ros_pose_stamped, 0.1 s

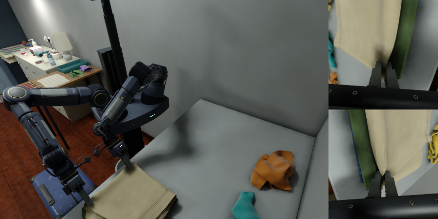R 478 -440 906, 66 16 -73, 71 18 68, 7. L 426 -231 906, 66 17 -74, -71 -18 -68, 7. Base. Camera 982 -365 1600, -69 44 -58, 58 81 -8
right_pose: {position: {x: 0.4782, y: -0.4405, z: 0.9059}, orientation: {x: 0.573, y: 0.734, z: 0.287, w: 0.226}}
right_gripper: {position: 0.0067}
left_pose: {position: {x: 0.4256, y: -0.2313, z: 0.9063}, orientation: {x: -0.736, y: 0.571, z: -0.223, w: 0.287}}
left_gripper: {position: 0.0072}
base: {forward: 0.0000, left: 0.0000, turn_left: 0.000}

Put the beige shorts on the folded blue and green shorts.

right_pose: {position: {x: 0.4720, y: -0.4419, z: 0.9006}, orientation: {x: 0.574, y: 0.736, z: 0.282, w: 0.220}}
right_gripper: {position: 0.0053}
left_pose: {position: {x: 0.4193, y: -0.2323, z: 0.9021}, orientation: {x: -0.737, y: 0.574, z: -0.218, w: 0.283}}
left_gripper: {position: 0.0053}
